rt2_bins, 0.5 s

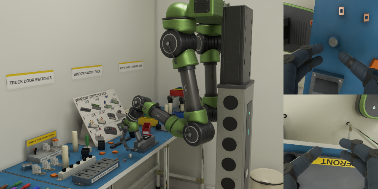R 274 -493 52, 0 0 -100, -21 98 0, 30, tips 0 -24 145, 12 23 147, -12 23 147. L 351 161 40, -7 1 -100, 99 14 -7, 25, tips 0 22 146, 12 -21 147, -12 -21 146. Base. Camera -397 1456 545, 46 -87 -16, -88 -47 -1

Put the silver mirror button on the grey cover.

0 128 128 128 128 128 128 193 128 128 128 128 128 128 128 128 128 128 131 126 128 129 127 204 128 128 128 128 128 128 128 128 128 128 128 128
